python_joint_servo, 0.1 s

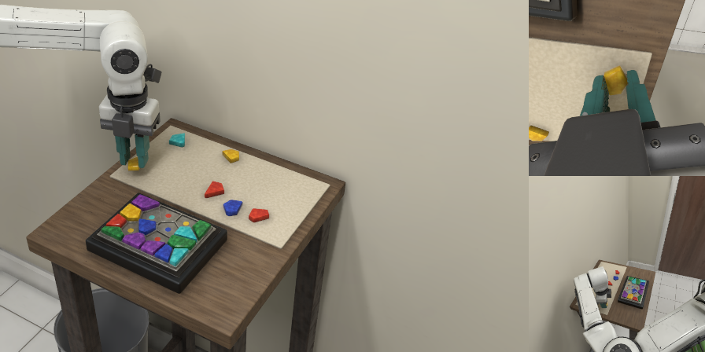R joints -30 87 98 101 -85 -83 113, 747 -164 47, 1 0 -100, 9 100 0, 24. Torso joints 398. Base. Camera -245 -476 836, 78 5 -63, 10 -99 4
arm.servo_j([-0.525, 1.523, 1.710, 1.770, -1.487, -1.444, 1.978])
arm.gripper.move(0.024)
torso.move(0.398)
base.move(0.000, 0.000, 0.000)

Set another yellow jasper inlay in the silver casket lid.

arm.servo_j([-0.522, 1.561, 1.694, 1.894, -1.517, -1.462, 1.786])
arm.gripper.move(0.018)
torso.move(0.397)
